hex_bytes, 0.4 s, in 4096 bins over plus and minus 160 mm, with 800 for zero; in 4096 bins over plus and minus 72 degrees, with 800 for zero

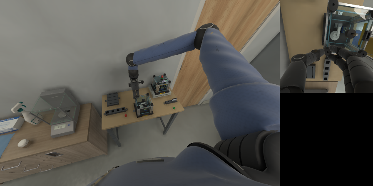R -46 687 581, 1 100 -6, 28 -6 -96, 12, tips 0 -17 176, 15 19 178, -15 16 178. Base. Head -14 48. Camera 852, 0 75 66, 100 0 0

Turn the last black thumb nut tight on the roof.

81C8098028017B4CB0FFF800800800800800800800800800800800800800800
